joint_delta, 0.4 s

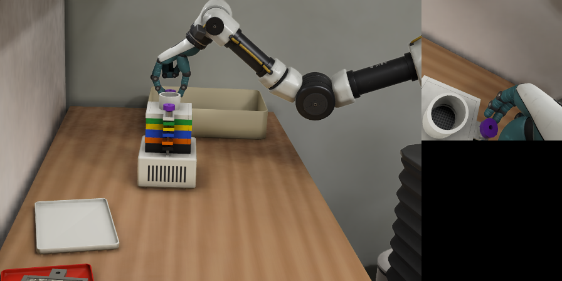R joints 62 22 71 5 -93 12, 639 -446 206, -1 0 -100, 91 -42 0, 32, tips 15 23 124, 24 71 125, 6 70 125, -10 40 66, -22 39 59. Torso joints 297. Base. Camera 948 1263 623, -23 -93 -30, -97 22 5

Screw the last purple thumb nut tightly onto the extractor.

R567577391812489091490t500505500i500495500m500495500r500500500l500500499 B500500500
